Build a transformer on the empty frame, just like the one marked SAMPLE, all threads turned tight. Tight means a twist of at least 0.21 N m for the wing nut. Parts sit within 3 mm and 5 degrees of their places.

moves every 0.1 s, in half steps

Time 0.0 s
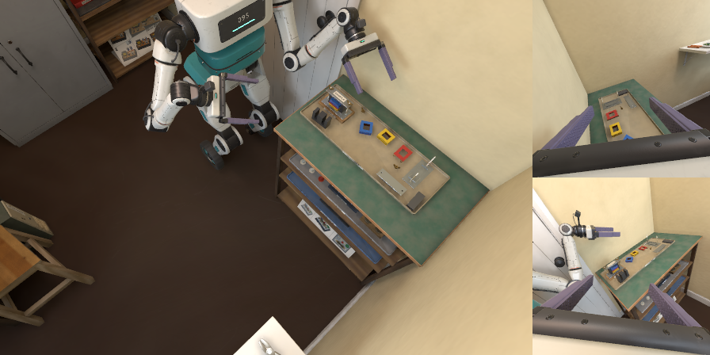C566 R495742430587544521501542409128e398774432 L602743447540539417409503458128e533778511

hold
B500500497
B500500489
B500500478
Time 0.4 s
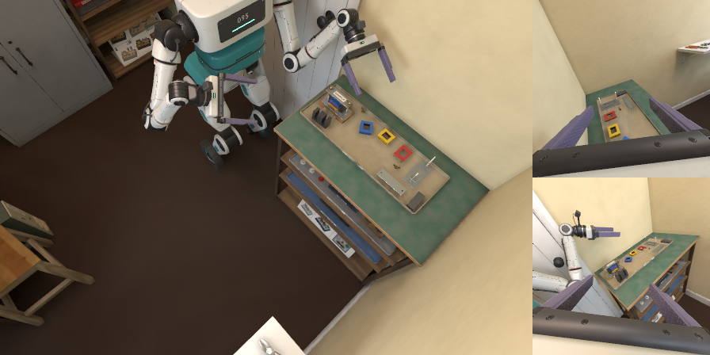C566 R492742429588544519499542409128e396774433 L600743444538539416409503460128e533778510

L499500498 B500500466
R497500499 B500500456
L497500499 B500500447
L497500499 B500500440
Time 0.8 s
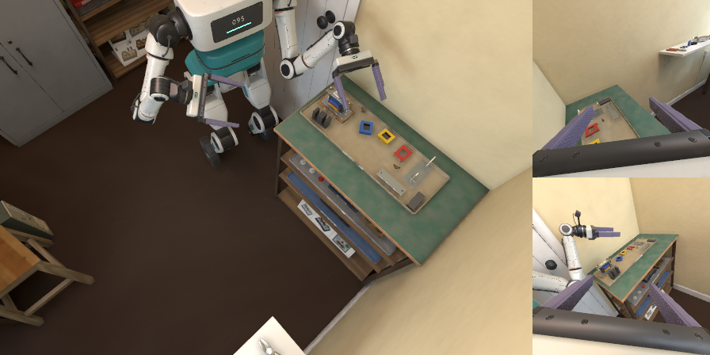C566 R477742425589544506486542410128e384774442 L586743424526539412404503473128e530778501

B500500433
L499500498 B500500428
B500500425
B500500424
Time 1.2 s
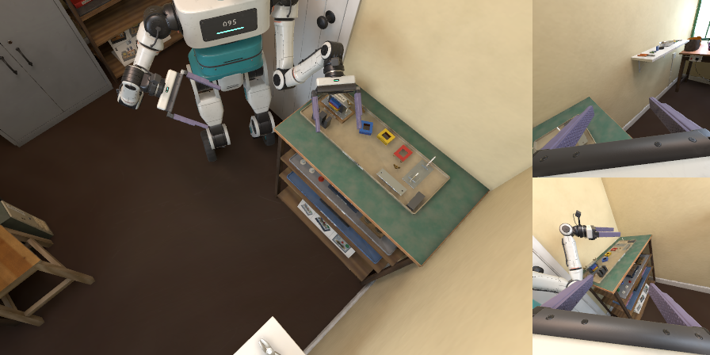C566 R454742424589544486466542416128e367775461 L560743398505539408400503496128e522778486

B500500423
R500500500 B500500425
B500500428
B500500433
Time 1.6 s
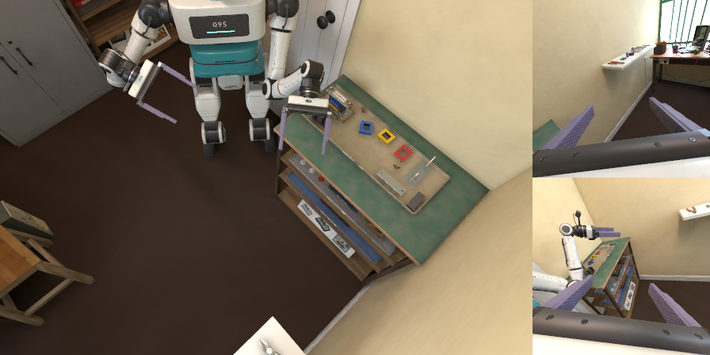C566 R430742428583544466448542426128e354775484 L527743379484539409402503518128e511778473

B500500440
B500500448
B500500456
L503500501 B500500466
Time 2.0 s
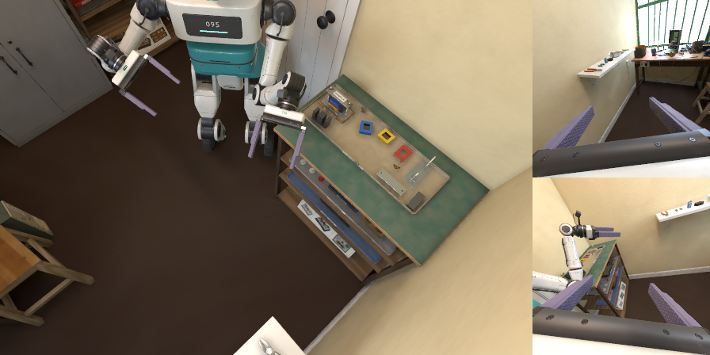C566 R415742433577544454437542435128e348775502 L503743370471539413406503533128e501778465

R502500499 B500500477
L503500501 B500500488
R502500499 L503500501 B503500493
B510500485
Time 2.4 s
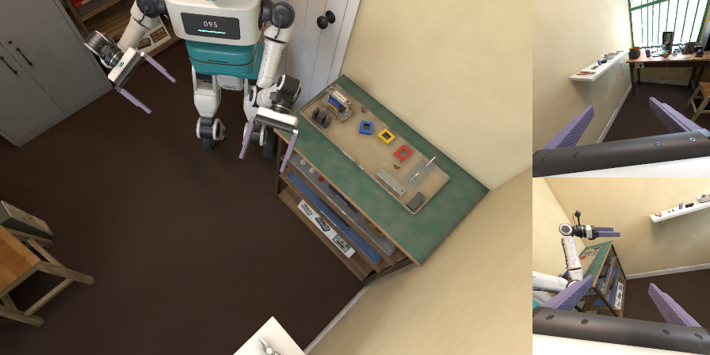C566 R411741434575544451434542437128e347774507 L497742368467539414407503537128e497778462

B521500470
L497502497 B531499455
R497502497 L496502495 B538498443
B543497435
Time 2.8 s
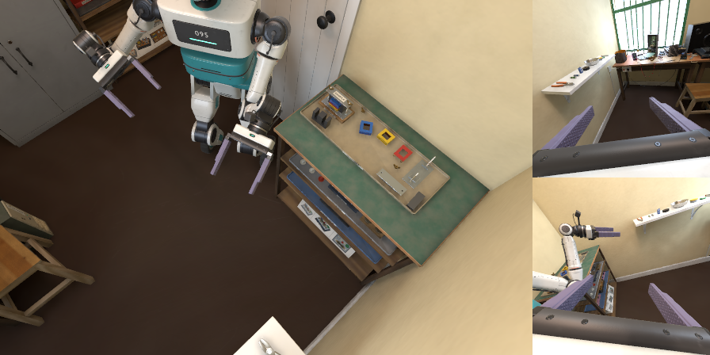C566 R395742428567544440426542448128e343774509 L470743350454539420414503551128e486778446

R498500501 B546497432
L498500501 B545497433
B541498438
B535498447
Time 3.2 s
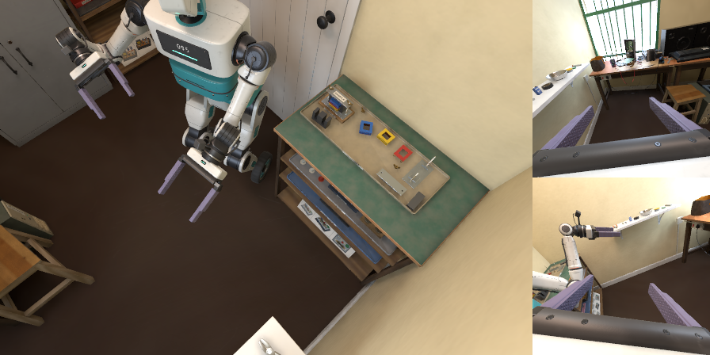C566 R371742424554544428417542464128e336774514 L429743332440539431426503567128e464778423

B527499459
L503500501 B517499474
B506500490
R504498500 L507498501
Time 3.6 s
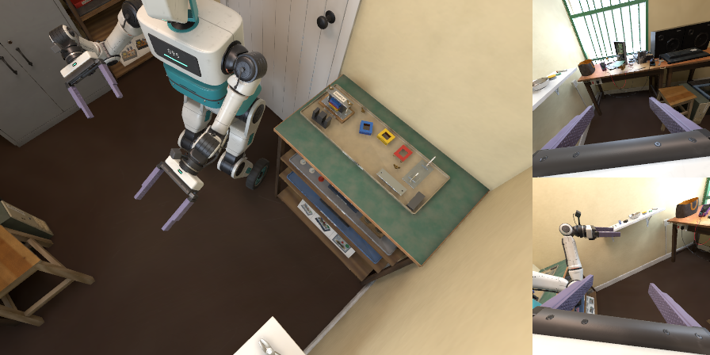C566 R363742424549544425415542469128e334774516 L415743328435539435430503571128e453778415

hold
hold
hold
hold
hold
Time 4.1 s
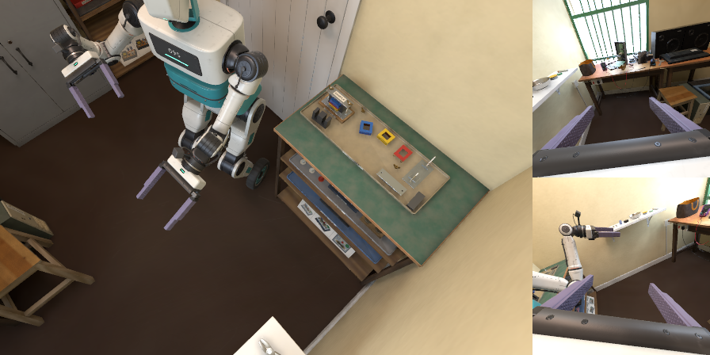C566 R364742424549544425415542469128e334774516 L416743329435539435430503571128e454778415

R494500492500502494500 L519500483494494496460
R488502481500504485500 L542502465487488490460
R480506472500508478500 L568502450479482485460
R472508464500510474500 L586498441472476479460e548520495
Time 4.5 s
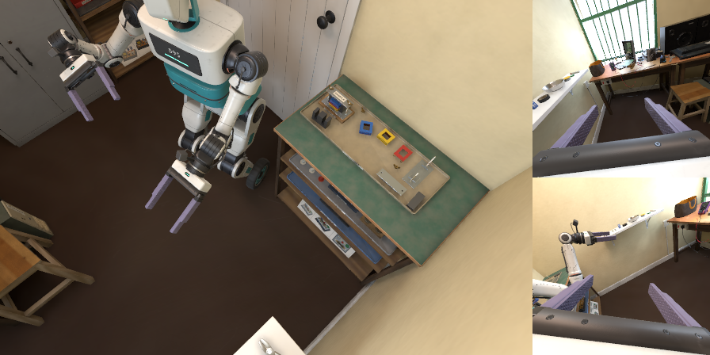C566 R362742420551539423418550472128e337777516 L425743322443536426425514564097e458780414

R467512462501512471500 L597492440470474476460e554522495
R465516463500514470500 L601488445470474474472e553518497
R461522464501514471500 L606484452470474469500e552518500
R459526465502514473500 L606480458471474467500e554516499
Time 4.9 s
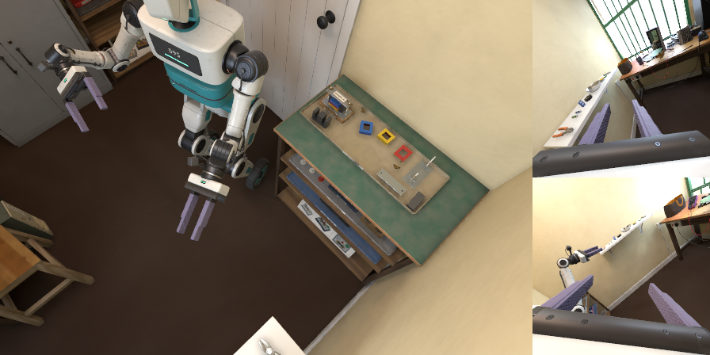C566 R353746412551528419430568479128e342781514 L447741309466527410420543542050e470785413

R460530467502514473500 L605474465470474465500e555514501
R462534470503516475500 L606468473471474462500e555512503
R462536472502516478500 L604462480471474460500e556510505
R463538474502516480500 L599456487472476460500e554508506
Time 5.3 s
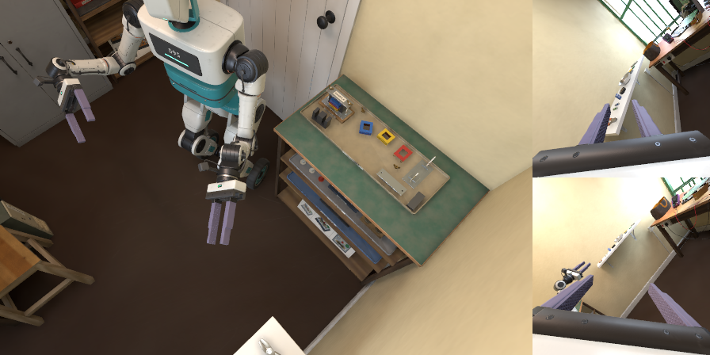C566 R345753405546519413442581487128e348785513 L470734303491511401432572514050e483787413

R462542477504516479500 L593452494474476459500e552506506
R463544479505514481500 L587448501473476457500e552504506
R466546481506514482500 L578446506475476456500e551502509
R468548485506514482500 L572444511477476455500e549500508
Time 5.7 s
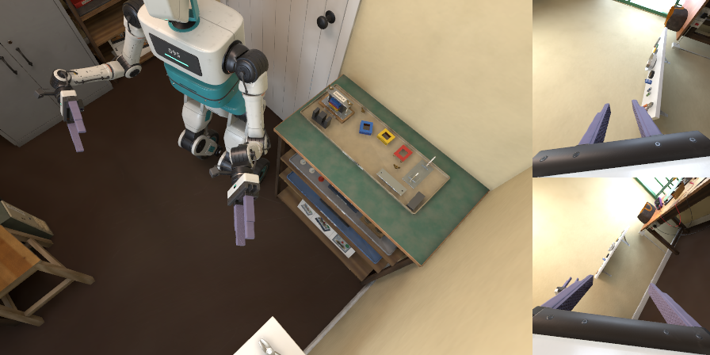C566 R337763401539516409454589495128e353788512 L490722302509491401459590488050e495788414

R469550487506516482500 L563440517477476455500e545500509
R469552487506516484500 L556440520477478455500
R472554490505514485500 L549438525478478453500
R473554492505514485500 L540436529478478453500
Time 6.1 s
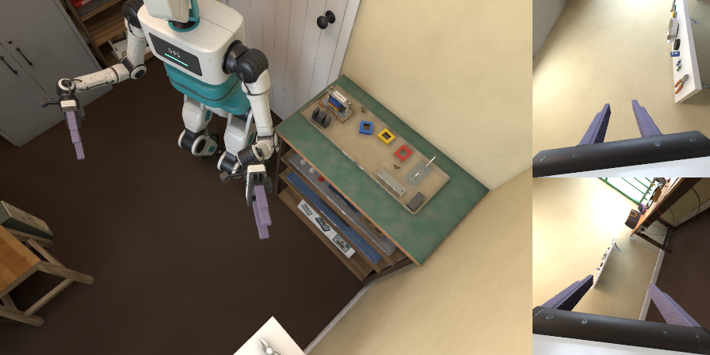C566 R330774398531514406466594503128e358790512 L503709307519469407496595468050e505787416

R474554494507514486500 L530436531479478455500
R475556497507514486500e521508498 L524440531481478454500e537492506
R478558498507514486500e523510497 L516440534481478454500e540492507
R480558500506512489500e520508500 L508442536481478454500
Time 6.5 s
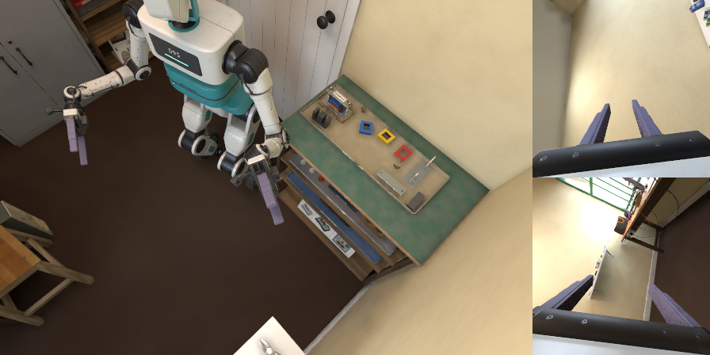C566 R325787397523516404478597511128e362792512 L508695314519448417535583456050e514786418

R479558502506512489500e518506501 L498444538480478452500
R482560503508514488500 L492446538482480451500
R484560504508514488500 L487450538483480453500
R485558506509512490500 L479454539481480454500
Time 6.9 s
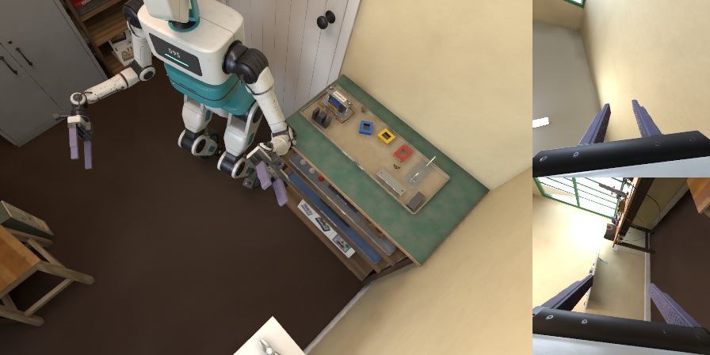C566 R320800398515519403488598517128e366793513 L507683322509432428569557455050e520784419

R486560508509512490500 L470460538480480452500
R487560510509512490500 L466464538480480452500
R488560512507512491500 L463468537480480452500
R489556511508510492500 L462474533482482456500
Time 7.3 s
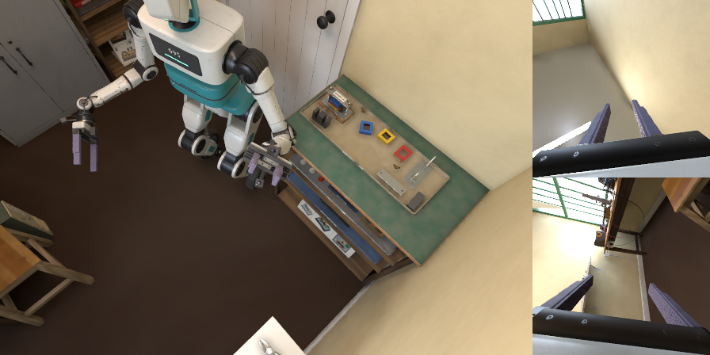C566 R317813400508524403498597524128e369794514 L499675331491421439590520461050e519784420

R494534507507506495500 L474488520488490472500
Re509502496 L492496508
R500502500500502500500
hold
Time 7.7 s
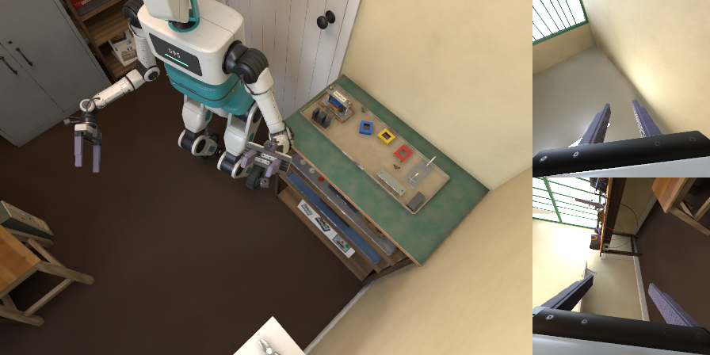C566 R317817401506526404501597526128e371794513 L496673333484420443593507465050e517785419

hold
hold
hold
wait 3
R499524507503504497500 L478494516492492480500e474506496
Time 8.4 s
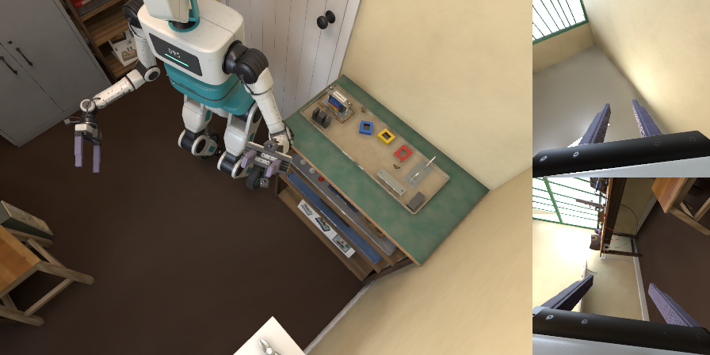C566 R317818401505526404501597526128e371794513 L496673334483419443594505465050e517785419

R495550515508508492500 L456490529482484458500e457510490
R494562518510510492500 L447492533479482450500e464506487
R496560517510512492500 L444500532479482450500
R497560519508512492500 L443508530480484452500
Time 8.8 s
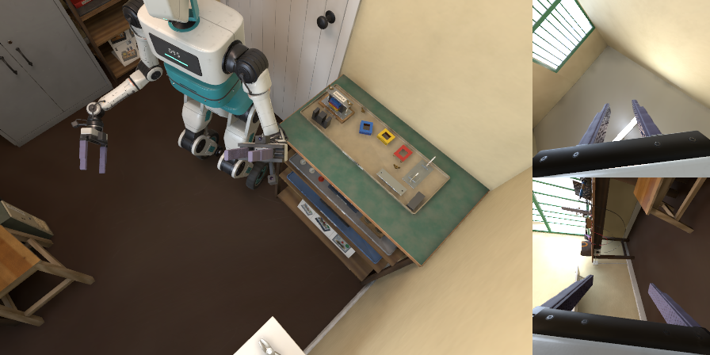C566 R316831405500532405510594532128e374794514 L484672341460422452592465481050e510786417

R498558522508510492500 L442512528477484451500
R499558524510510494500 L442518526477486451500
R501558523510510494500 L445526523477486451500
R504558524510510494500 L446534522477488451500
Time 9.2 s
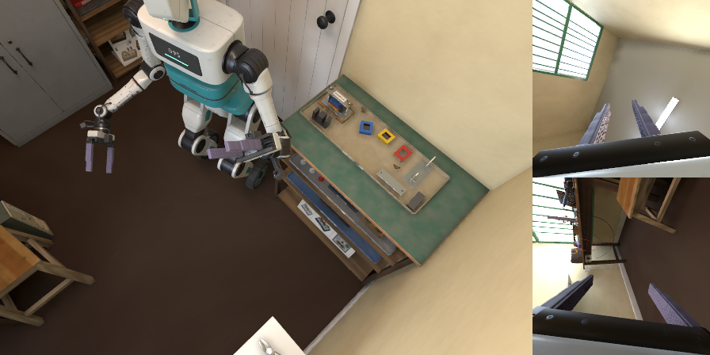C566 R316844410495539408517591537128e376795515 L471677347438433459573432500050e513785416

R504558524510510494500 L448540520477490451500
R504556526510510494500 L449546519477490451500e526488496
R505556528510510494500 L454552515477490451500e529486497
R508554529510510494500 L458556513477492449500e534482499
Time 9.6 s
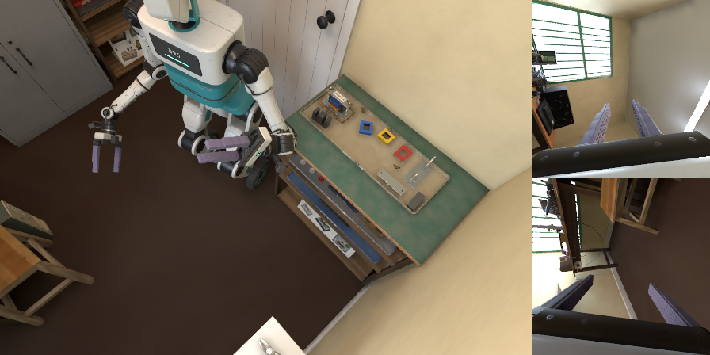C566 R317857416490546412525587542128e379795516 L461688351419454464542411519050e519783416

R509554531508508494500 L462560513479494448500
R510554530509508496500 L470566510479494448500
R511554532511508495500e517502499 L473570509477496449500
R512552534511508495500 L482572508477498451500
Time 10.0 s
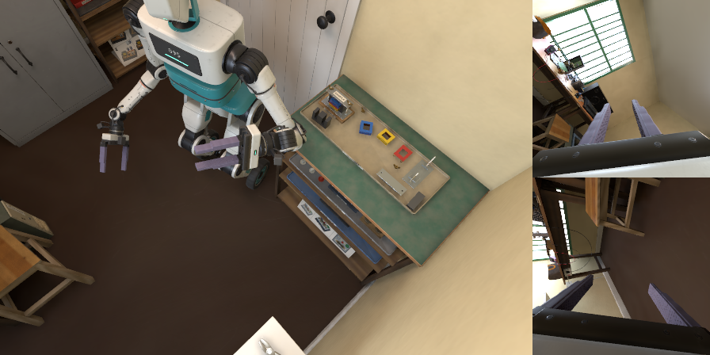C566 R319869423486552416531583547128e382795516 L454703353408482466505407537050e528778416

R512550534511510495500 L488574507479498450500
R515550535511508495500 L494576507479500448500
R515548535511508495500 L500578504480502448500
R513548538511508495500 L510578502480504448500
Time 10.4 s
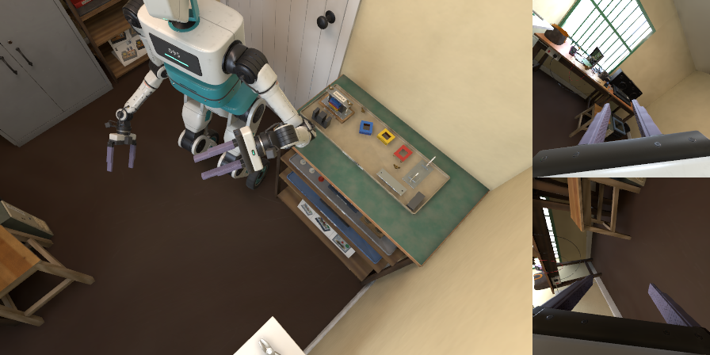C566 R323880431483560422537578551128e385796517 L453720354407513467470419551050e536772417

R516548539511508495500 L517578504480504448500
R518546538511508495500 L525576503483504449500
R518546538511506495500 L531574502483506449500
R519546542511506495500 L538572502484508446500
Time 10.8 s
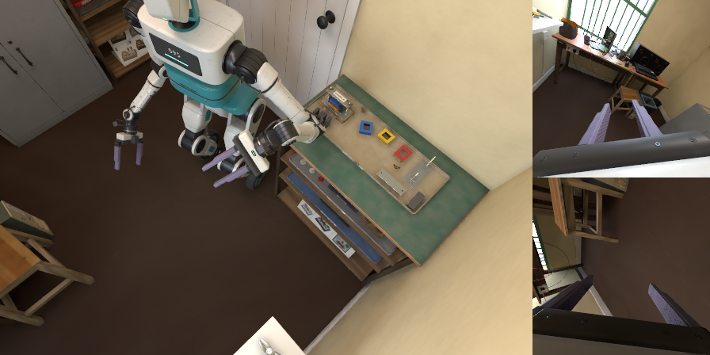C566 R326890439481566428543572555128e387796518 L459737355417544466446445563050e543765417

R519544542511508495500 L544568501484510446500
R521542541512506497500 L553564502487510447500
R521540541512506497500 L559560501489510446500
R522540543510506498500e515500500 L564554502490512446500
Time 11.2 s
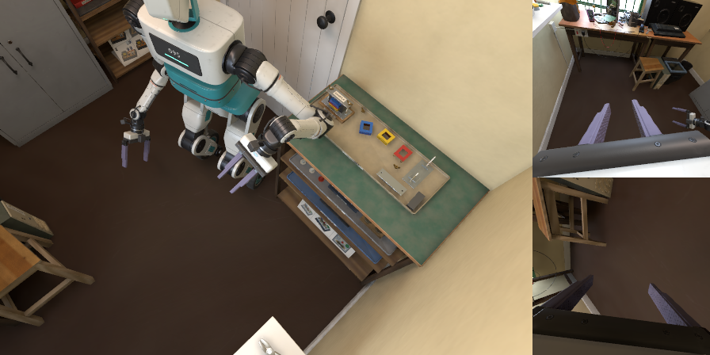C566 R331899448480573434547566558128e389795520 L472751355438571466435478573050e549757417

R522538543510506498500e513500499 L566544503491512447500
R519530535509504496500e509500501 L557532502493508457500
R513522525507504497500e505500502 L542520502497506471500
R507512512e503500501 L523510499500504485500
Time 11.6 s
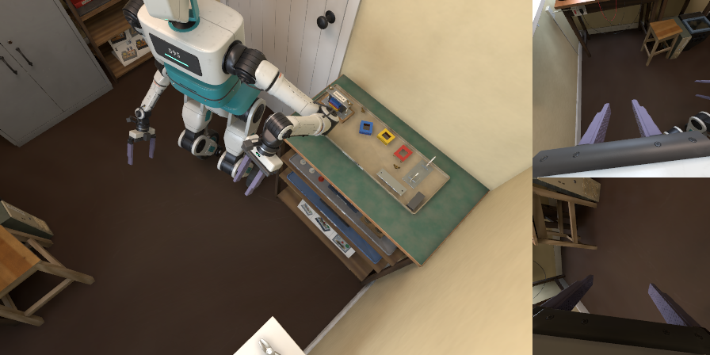C566 R335905455479577439551562560128e391795520 L483757355457584466437499577050e553751416

hold
R500500500 L500502500
hold
hold
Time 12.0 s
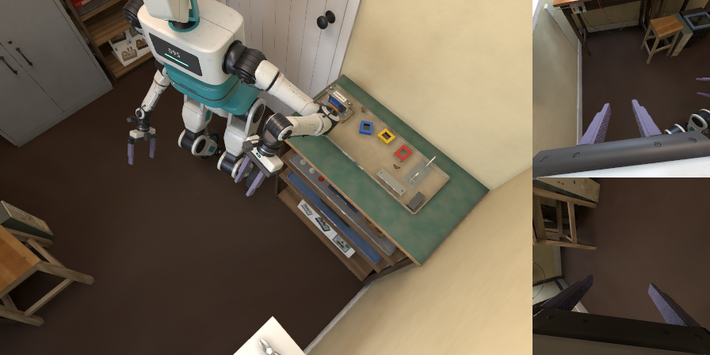C566 R335905456479577440551561560128e391795520 L483757355458584466437500578050e553750416

B502500503
B505500509
B510500516
L500500500 B515500522
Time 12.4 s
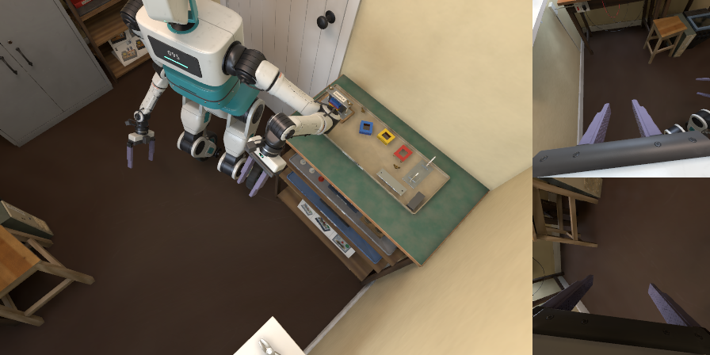C566 R335905449481577439548562562128e389795516 L486757354459584465434499575050e554750417

B519500528
L500500500 B522501534
B526501540
L502500499 B530501545
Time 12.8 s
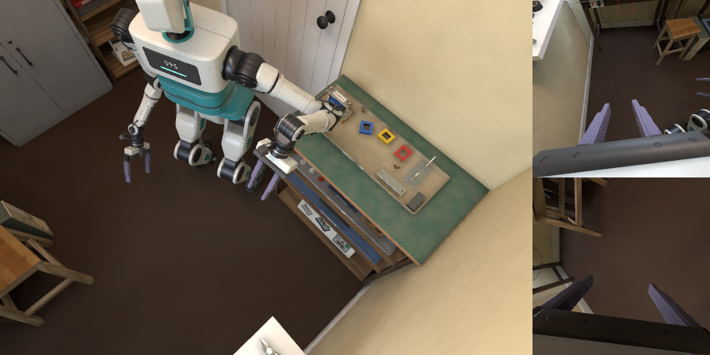C566 R335905428488577437541562567128e382795502 L496757350463584461426499567050e556750420

R501500497 B533502550
B536502556
B539502560
L500500500 B542502564
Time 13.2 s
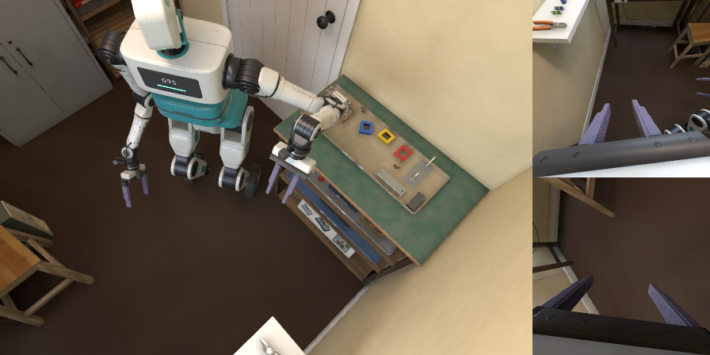C566 R340905394499577436529562573128e374795477 L512757347471584455415499553050e559750426

B545503568
L503502501 B547504572
B549504575
R500500500 B550503577
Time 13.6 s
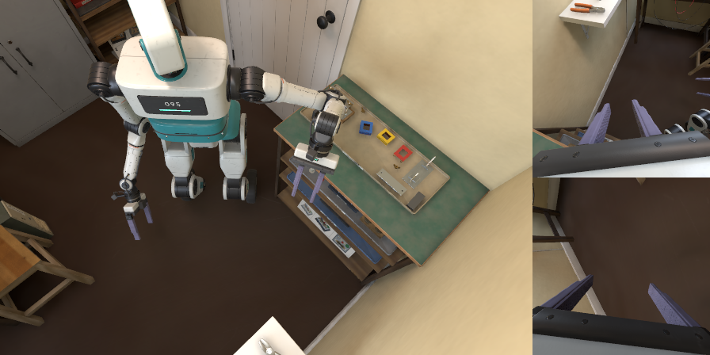C566 R356905354514577437511562578128e370795443 L534757347482584449406499533050e561750434

B551503579
B553504581
B554505582
B554504583
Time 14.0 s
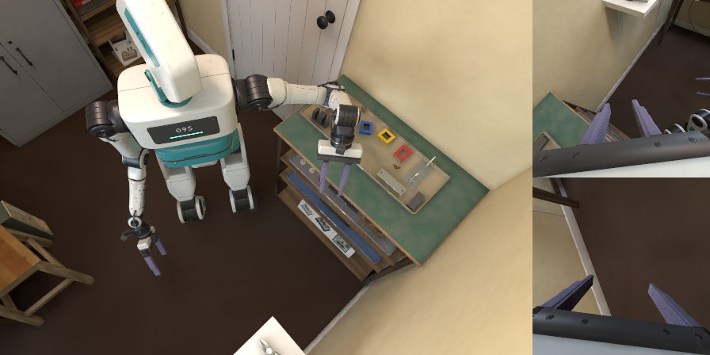C566 R383905314529577443492561578128e374795404 L558757352495584446400499508050e562750443

B554504583
B554504582
B553504581
B552504581
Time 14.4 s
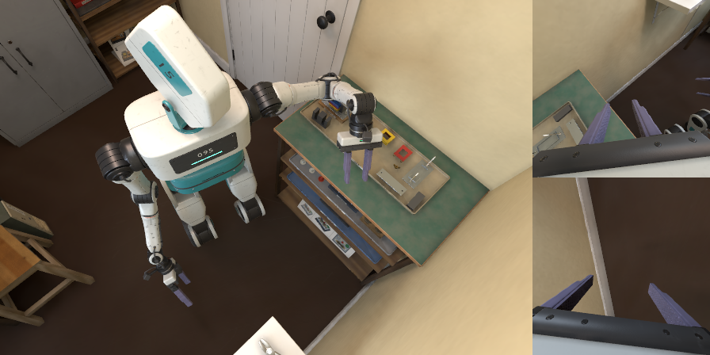C566 R419905282542577452472561574128e388795367 L579757363509584447401499483050e560750452

B551504579
B550504576
B548503573
L500500500 B546503571
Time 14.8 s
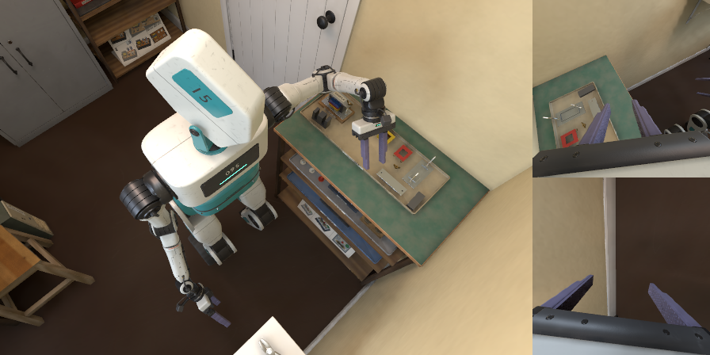C566 R459905262552577463455561565128e410795337 L596757378521584450408499460050e557750460

B543503567
B541502563
B538502558
L499500498502500499500 B535502553
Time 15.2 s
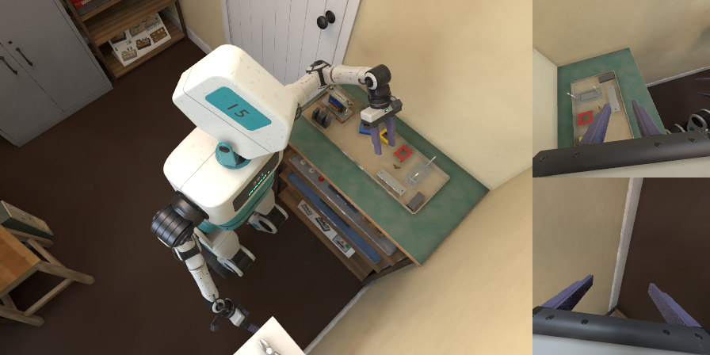C566 R495905253558577474444561556128e432795316 L606757392530584455417499444050e552750466

L500500500 B532502548
B528501544
B524500538
B521500532
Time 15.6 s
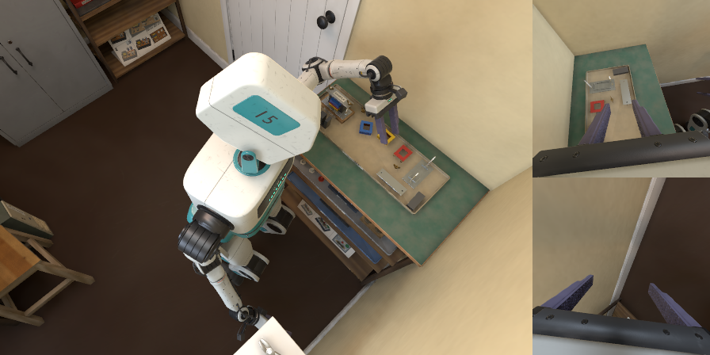C566 R519905251561577482437561548128e450795305 L612757403536584460425500433050e548750470

R497500499 B517501525
L502500499 B513501519
B509500513
L499500498 B504499507
